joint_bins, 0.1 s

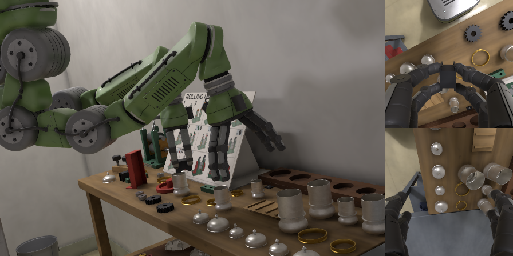R joints 45 -25 93 56 121 146 76, 380 -500 183, 14 -15 -98, 99 1 14, 126, tips 18 -74 147, 18 74 147, -18 74 147, -18 -74 147. L joints -53 9 75 25 55 -142 -9, 385 -200 146, 0 0 -100, 45 89 0, 18, tips 19 15 146, 18 -19 146, -18 -18 146, -18 16 145. Torso joints 706. Base. Camera -185 -1307 430, 48 86 -16, 85 -50 -17

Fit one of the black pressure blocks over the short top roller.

128 128 128 128 128 128 128 255 128 128 128 128 128 128 128 128 128 128 128 128 131 131 139 118 135 118 133 7 128 128 128 128 128 128 128 128 128 128 128 128 128 128 128 128
